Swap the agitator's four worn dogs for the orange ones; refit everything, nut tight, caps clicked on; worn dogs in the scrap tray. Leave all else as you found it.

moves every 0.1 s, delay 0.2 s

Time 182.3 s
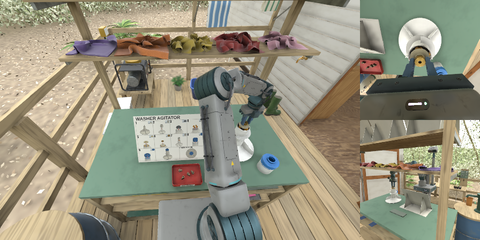C546 R594649386500600500599500511029e524560341

R501501501500556500500
R501501501500544500500
R501501501500523500500
hold
hold
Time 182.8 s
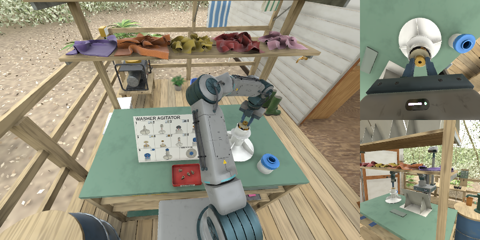C546 R594649386500600500563499422029e519568346

hold
R500500500500500500500
hold
hold
hold
R500500500500500500510
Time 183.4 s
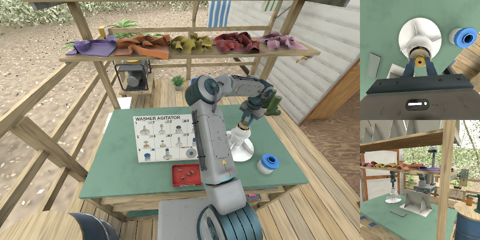C546 R594649386500600500561500420029e518568346

hold
hold
hold
R501500500500491500500
R501501500500470500500
R501501500500452500500
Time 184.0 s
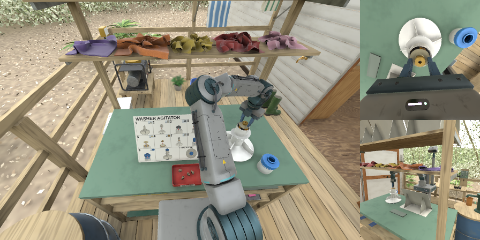C546 R594649386500600500561500420039e518568346

R501500499500445500500
R500499500500445500500e511485492
R499500500500445500500
R500500500500445500500
R500500500500444500500
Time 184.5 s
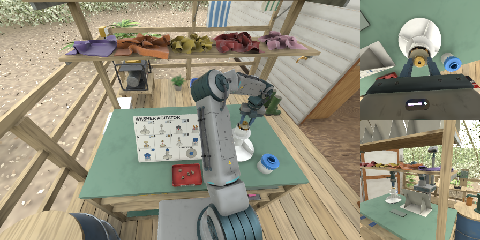C546 R594649386500600499600500496039e524560341

R500499500501444500500e513487491
R500499500501445500500
R500500499500445500500
R500500500500445500500
R500500500500445500500
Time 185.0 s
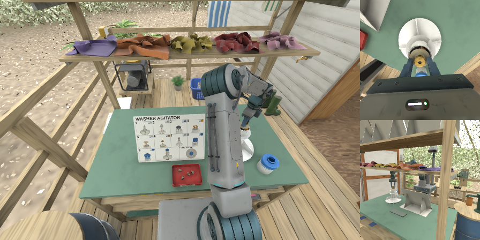C546 R594649386500600500564500577039e530554337

R500499500500444500500
R500499500500444500500
R500500500500445500500
R500500500500445500500e512494492
R500499500500445500500
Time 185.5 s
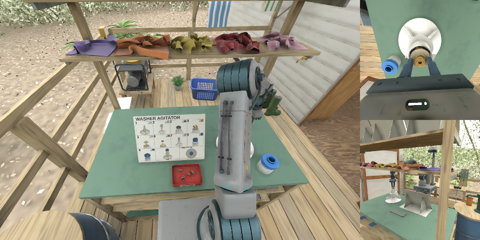C546 R594649386500600500469500595039e539549332

R500500500500445500500
R500500500501445500500
R500500500501444500500
R499500499500444500500
R500500500500453500500
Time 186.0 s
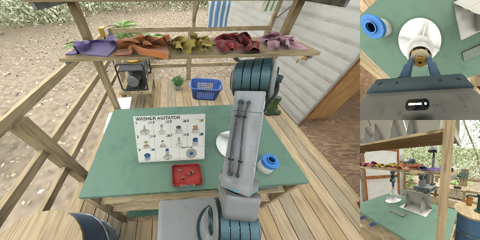C546 R594649386500600500403500525039e546545327

R500499500500474500500
hold
hold
R500500500500500500461
hold
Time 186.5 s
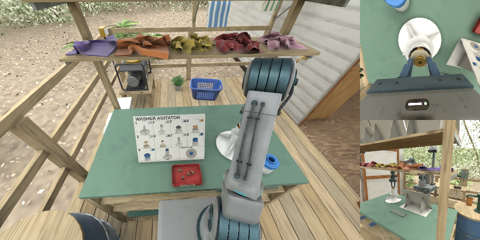C546 R594649386500600500408500462039e551544324

hold
hold
R500500500500508500500
R500501500500528500500
R500501500500545500500e485504508
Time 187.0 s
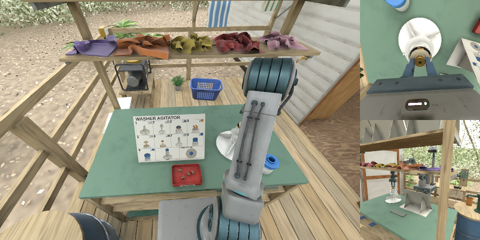C546 R594649386500600500407500463029e551544324

R500501500500552500500
R500501500499553500500
R500501500500554500500
R500501500500554500500
R500501500500553500500
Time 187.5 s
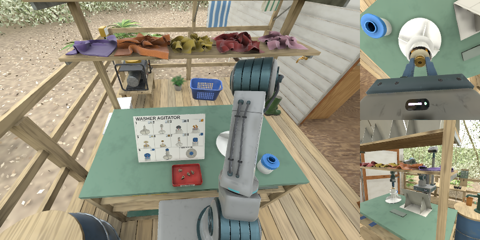C546 R594649386500600500414500551028e544546329

R500501500500553501500
R500501500500553501500e484509511
R500501500500553500500
R500501500500553500500
R500501500500548500500
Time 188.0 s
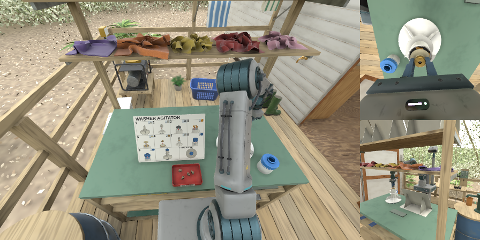C546 R594649386500600500484500599028e538549332

R500501500500536500500
R500501500500525500500
R500501500500520500500
R501501500500519500500
R500501500500519500500
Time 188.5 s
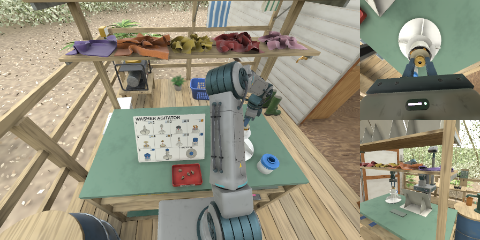C546 R594649386500600500550500587028e532553336

R500501500500517500500
R500501500500513500500
R500501500500509500500
R501501500500507500500
R501501500500507500500
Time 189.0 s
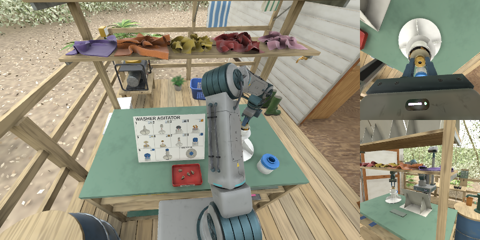C546 R594649386500600500572500570028e530555337

R501501500500507500500
R500501500500507500500
R500500500500499500500
hold
hold
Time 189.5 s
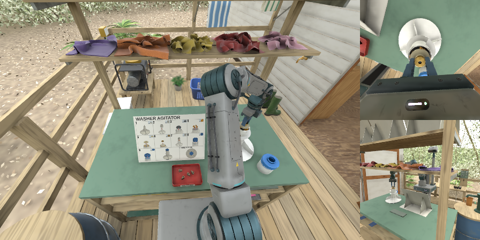C546 R594649386500600500579500562028e529555338

hold
hold
R500500500500499500516
hold
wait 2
R500498500
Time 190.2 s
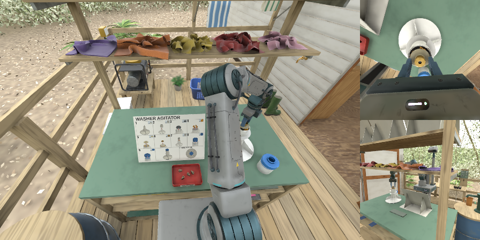C546 R594649386500600500577500564044e529555338

R501490499
R503482496501501500500
R510483485504503501500
R519489473508504503500
R526495463511506504500
